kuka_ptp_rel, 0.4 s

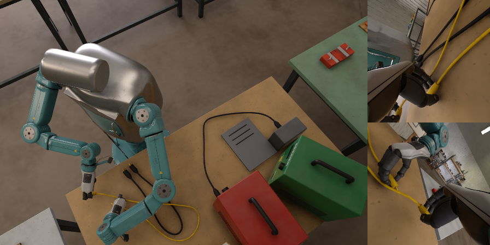R joints 70 0 -93 105 9 -93 74, 440 106 64, 30 -6 -95, 88 40 25, 12, tips 15 33 124, 22 61 125, 4 60 125. L joints 67 44 -70 77 108 -102 -144, 430 241 16, 1 -35 -94, 98 18 -5, 26, tips 15 -26 125, 21 -67 126, 4 -66 126. Torso joints 267. Base. Camera 417 608 1334, -36 -21 -91, -48 88 -1

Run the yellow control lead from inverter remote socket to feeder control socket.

R: GRIP(0.0)
L: PTP_REL {A1 0.01, A2 -0.02, A3 0.00, A4 -0.05, A5 0.00, A6 -0.01, A7 -0.03}
L: GRIP(0.0)
L: SET_thumb({thumb_x 0.0, thumb_y -6.5, thumb_z -0.7})
L: SET_index({index_x -0.1, index_y 6.1, index_z -0.2})
L: SET_middle({middle_x -0.1, middle_y 6.9, middle_z -0.4})
